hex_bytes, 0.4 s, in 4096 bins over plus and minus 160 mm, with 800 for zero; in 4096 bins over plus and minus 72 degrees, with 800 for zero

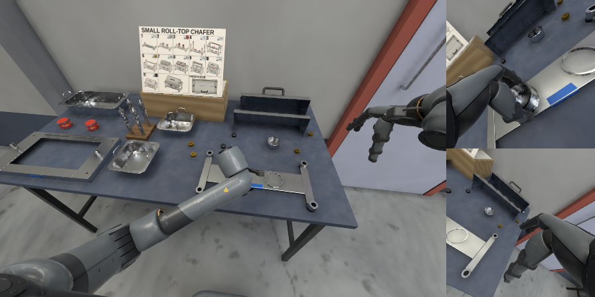R 381 326 349, 0 100 0, 12 0 99, 96, tips 17 -13 122, 29 106 123, 6 107 125, -13 40 67. L 54 568 421, -1 100 1, -16 1 -99, 61, tips 17 -6 124, 27 -84 125, 6 -82 125, -14 -43 56. Base. Camera 604, 0 71 70, 100 0 0

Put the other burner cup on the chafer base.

8008008008008008000008008008008008008008008008008008008008008077148008008004227FF8318008057AE80180079A8007FF823860800800800
